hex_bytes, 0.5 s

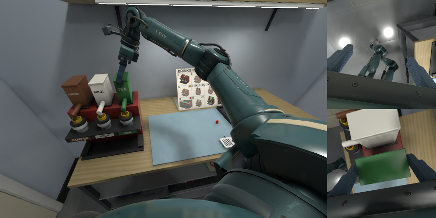R -187 180 474, -45 89 -8, -18 0 98, 101. L -505 179 -52, 1 100 1, 27 -1 96, 110. Base. Head -34 38. Camera 529, 0 62 79, 100 0 0

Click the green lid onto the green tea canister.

7FC7FF80D800800800000800800800800800800000800800800800800
